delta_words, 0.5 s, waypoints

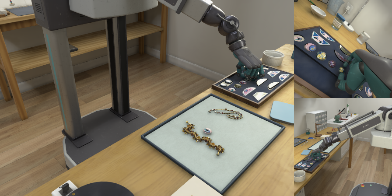R 406 471 885, 3 100 -3, 69 -4 -72, 6, tips 18 29 104, 18 67 106, 7 33 70, -8 29 64, -18 31 56. Base. Camera 1234, 0 53 85, 100 0 0

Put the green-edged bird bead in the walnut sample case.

R left 15 up 35 near 19 tipaway 0 open 7t500496500i500504499m499502513r499501510l500499508 B500500500
